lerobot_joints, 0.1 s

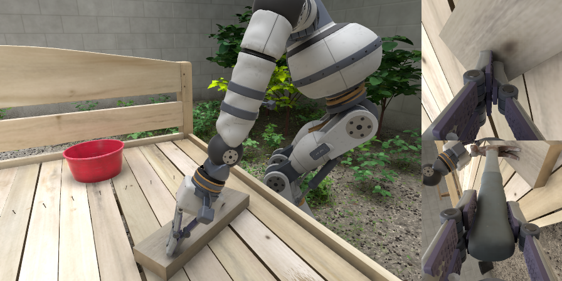R joints 80 10 74 114 7 27 -45, 188 223 213, -5 92 -39, -4 -39 -92, 32. L joints 15 95 122 86 -55 10 -95, 248 628 71, 42 23 -88, -78 -41 -48, 0. Torso joints 307. Camera 14 1058 470, 31 -89 -33, -95 -32 -1
{"right_j1.pos": 80.1, "right_j2.pos": 10.3, "right_j3.pos": 73.6, "right_j4.pos": 114.3, "right_j5.pos": 6.7, "right_j6.pos": 27.2, "right_j7.pos": -44.8, "right_grip.pos": 27, "left_j1.pos": 15.0, "left_j2.pos": 94.8, "left_j3.pos": 122.0, "left_j4.pos": 86.3, "left_j5.pos": -55.4, "left_j6.pos": 10.0, "left_j7.pos": -95.5, "left_grip.pos": 0, "t1.pos": 306.8}

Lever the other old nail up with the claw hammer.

{"right_j1.pos": 79.3, "right_j2.pos": 11.2, "right_j3.pos": 73.8, "right_j4.pos": 114.2, "right_j5.pos": 5.7, "right_j6.pos": 26.0, "right_j7.pos": -45.0, "right_grip.pos": 18, "left_j1.pos": 15.2, "left_j2.pos": 93.3, "left_j3.pos": 122.4, "left_j4.pos": 85.0, "left_j5.pos": -55.7, "left_j6.pos": 9.3, "left_j7.pos": -96.0, "left_grip.pos": 0, "t1.pos": 306.5}
